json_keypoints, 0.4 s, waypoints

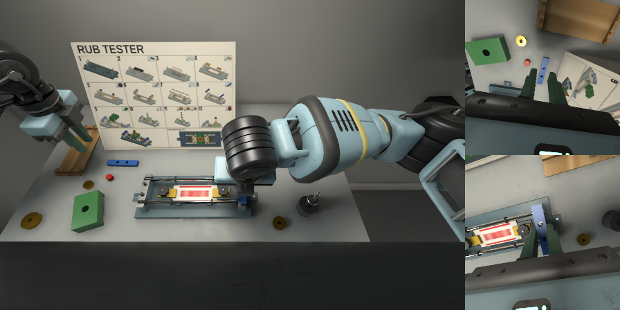R 375 -23 91, 22 0 -98, -1 -100 0, 17. L 473 380 121, 0 1 -100, 100 -2 0, 22. Base. Head 0 56. Camera 169 0 514, 56 0 -83, 0 -100 0
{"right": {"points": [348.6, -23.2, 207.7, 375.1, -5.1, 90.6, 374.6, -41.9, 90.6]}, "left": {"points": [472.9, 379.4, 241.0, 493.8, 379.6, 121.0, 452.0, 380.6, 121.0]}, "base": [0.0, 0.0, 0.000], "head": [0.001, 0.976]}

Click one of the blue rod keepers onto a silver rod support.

{"right": {"points": [349.9, -23.3, 201.9, 374.9, -13.2, 84.6, 375.1, -33.2, 84.6]}, "left": {"points": [472.9, 379.4, 241.0, 493.8, 379.6, 121.0, 452.0, 380.7, 121.0]}, "base": [-0.1, 0.1, 0.000], "head": [0.000, 0.975]}
